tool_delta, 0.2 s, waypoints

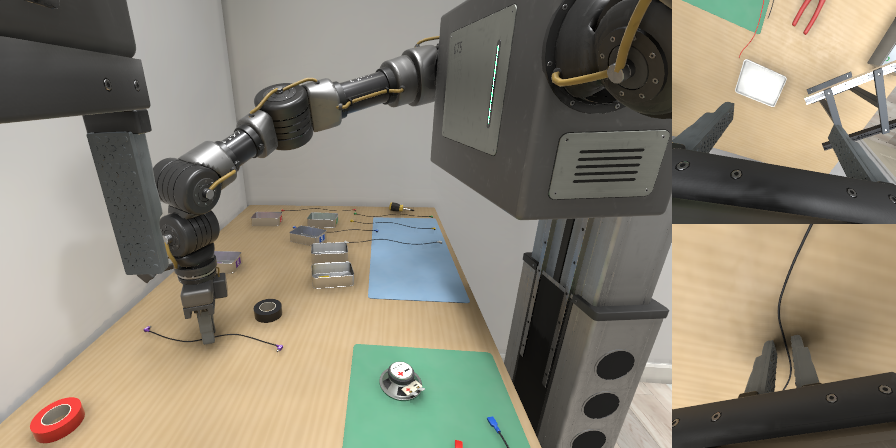R -251 419 529, 0 100 -1, -28 0 96, 19. L -105 79 108, 0 100 0, 3 0 -100, 110. Base. Camera 433, -1 36 93, 100 3 0

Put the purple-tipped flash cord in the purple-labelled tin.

R500500506 B500500500
